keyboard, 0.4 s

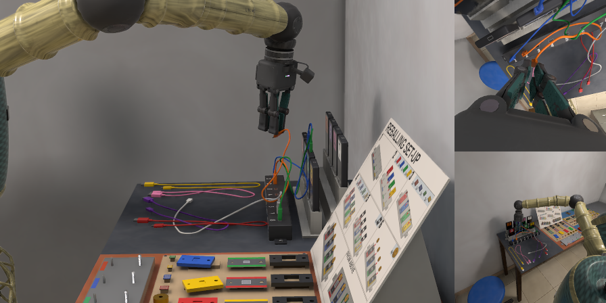R 92 342 1680, -11 99 9, -66 0 -75, 10. Base. Camera 521, -1 23 97, 100 3 0

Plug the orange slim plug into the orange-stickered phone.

> d28 r38 w13 k8 q10 l10 x4
